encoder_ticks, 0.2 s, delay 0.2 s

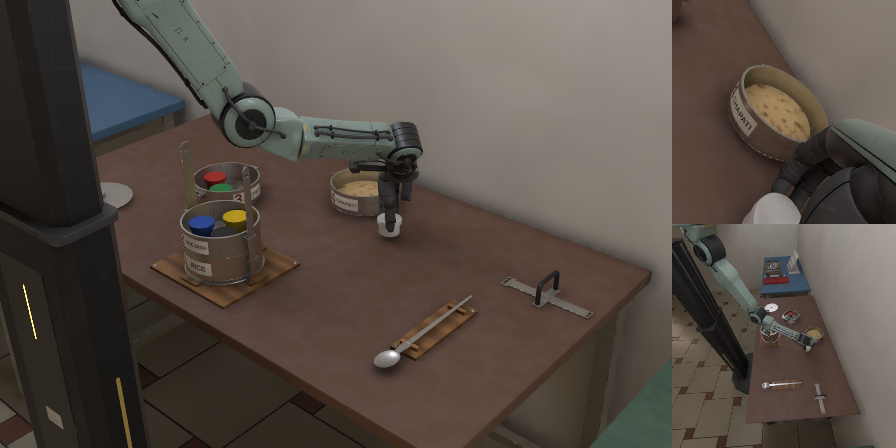R joints 28 23 54 36 -65 -78, 616 -150 55, -2 -1 -100, 78 62 -2, 49, tips 20 22 149, 31 90 150, 8 89 150, -14 52 67. Torso joints 829. Base. Camera -752 -1170 999, 66 57 -49, 64 -76 -2
2363,2306,2662,2459,1304,1155,49,20,22,149,31,90,150,8,89,150,-14,52,67,829,0,0,2048

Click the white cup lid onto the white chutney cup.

2340,2277,2725,2449,1280,1183,33,20,32,148,30,87,149,7,82,148,-14,52,67,829,0,0,2048
